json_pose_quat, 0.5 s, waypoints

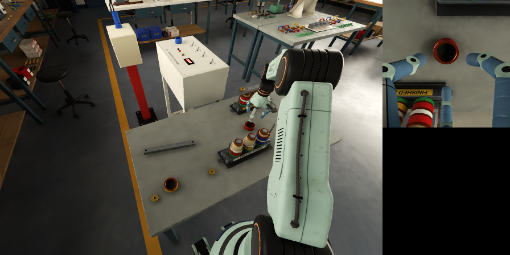R 454 -385 98, 0 1 -100, 50 87 1, 68, tips 0 -42 146, 36 21 146, -36 21 146. Base. Camera 42 178 709, 59 -27 -76, -42 -91 0
{"arm": {"position": [0.454, -0.385, 0.098], "rotation": [0.000, -0.259, -0.966, -0.003], "gripper": 0.068, "thumb": [0.000, -0.042, 0.146], "index": [0.036, 0.021, 0.146], "middle": [-0.036, 0.021, 0.146]}, "base": [0.000, 0.000, 0.000]}

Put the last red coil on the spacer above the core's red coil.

{"arm": {"position": [0.453, -0.385, 0.022], "rotation": [0.000, -0.258, -0.966, -0.003], "gripper": 0.069, "middle": [-0.036, 0.022, 0.146]}}
